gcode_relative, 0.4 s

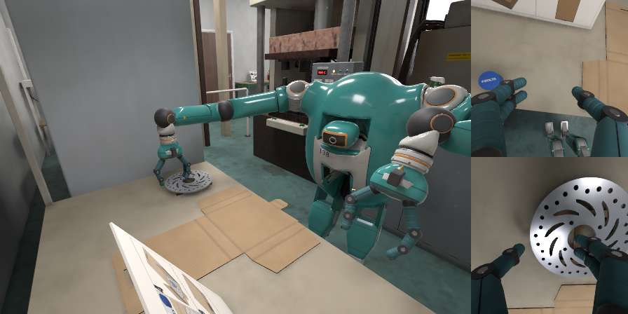R 557 -440 47, -1 -1 -100, -99 12 1, 78, tips 0 -48 145, 12 47 147, -12 47 147. L 500 224 128, 50 -14 -85, -7 -99 12, 71, tips 0 44 145, 12 -44 147, -12 -44 147. Base. Camera 932 314 447, -63 -68 -37, -72 69 -3

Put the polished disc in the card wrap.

T1 G91 G1 X0.9 Y-0.1 Z-28.1 A0.0 B-0.1 C0.3 S78.6
T2 G91 G1 X0.0 Y0.0 Z0.0 A0.0 B0.0 C0.0 S71.5
